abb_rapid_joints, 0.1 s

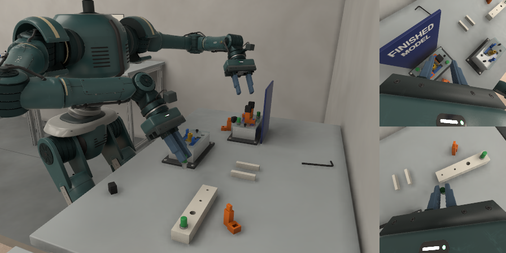R joints 77 50 -90 119 -143 76 81, 516 -187 101, 65 -5 -75, -7 -100 0, 13. L joints 68 72 -65 109 -87 57 -13, 507 267 172, 45 -46 -77, -72 -70 -1, 40. Torso joints 411. Base. Camera 869 -778 438, -46 81 -35, 87 50 1
T_ROB_R: MoveAbsJ [77.1,49.5,-90.5,119.4,-143.0,76.3,81.3], vmax, fine, tool0;
T_ROB_R: g_MoveTo 12.7;
T_ROB_L: MoveAbsJ [68.0,72.1,-64.8,109.1,-87.1,56.7,-12.7], vmax, fine, tool0;
T_ROB_L: g_MoveTo 39.9;
Set_torso [410.6];
Set_base [0.0,0.0,0.0];

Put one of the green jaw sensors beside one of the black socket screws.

T_ROB_R: MoveAbsJ [76.5,43.0,-89.9,124.1,-143.9,86.4,88.3], vmax, fine, tool0;
T_ROB_R: g_MoveTo 0.0;
T_ROB_L: MoveAbsJ [68.0,72.1,-64.8,109.0,-87.0,56.7,-12.7], vmax, fine, tool0;
Set_base [0.1,0.0,0.0];
